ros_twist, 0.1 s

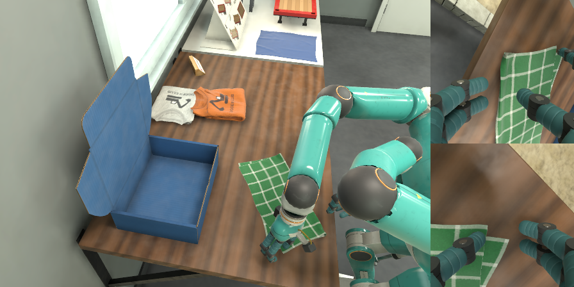R 485 190 32, 4 8 -100, 72 68 9, 36, tips 0 -27 146, 12 26 146, -12 26 147. L 335 63 67, 46 24 -85, 75 40 52, 30, tips 0 24 145, 12 -23 146, -12 -23 146. Base. Camera 594 598 825, 11 -69 -72, -98 -17 1

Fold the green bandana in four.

right_twist: {linear: {x: 0.007, y: -0.012, z: 0.000}, angular: {x: -0.01, y: 0.04, z: -0.61}}
right_gripper: {position: 0.036}
right_thumb: {thumb_x: 0.000, thumb_y: 0.000, thumb_z: 0.000}
right_index: {index_x: 0.000, index_y: 0.000, index_z: 0.000}
right_middle: {middle_x: 0.000, middle_y: -0.009, middle_z: -0.011}
left_twist: {linear: {x: 0.000, y: 0.000, z: 0.000}, angular: {x: 0.00, y: 0.00, z: 0.00}}
left_gripper: {position: 0.030}
left_thumb: {thumb_x: 0.000, thumb_y: 0.000, thumb_z: 0.000}
left_index: {index_x: 0.000, index_y: 0.000, index_z: 0.000}
left_middle: {middle_x: 0.000, middle_y: 0.000, middle_z: 0.000}
cmd_vel: {linear: {x: 0.000, y: 0.000}, angular: {z: 0.00}}
